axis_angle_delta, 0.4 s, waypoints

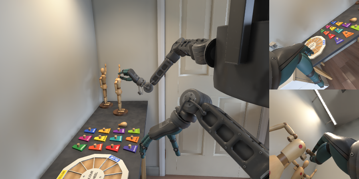R 369 -732 273, 77 -64 -2, 20 21 96, 5, tips 15 30 124, 16 57 126, 6 44 68, -10 41 61. L 389 0 136, 0 -2 -100, -90 43 -1, 96, tips 15 12 123, 21 -106 124, 4 -106 125, -13 -107 122. Camera 607 481 524, -26 -92 -28, -96 28 -5

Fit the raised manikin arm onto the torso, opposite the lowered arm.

right position: 0.0 0.0 0.0; rotation: -0.91 -0.31 -0.26 1.9; gripper: 0.0; thumb: 0.0 0.4 -0.1; index: 0.1 -0.5 -0.2; middle: 0.0 0.0 0.0; ring: 0.0 0.0 0.0
left position: 0.0 0.0 0.0; rotation: -0.01 -0.03 -1.00 0.1
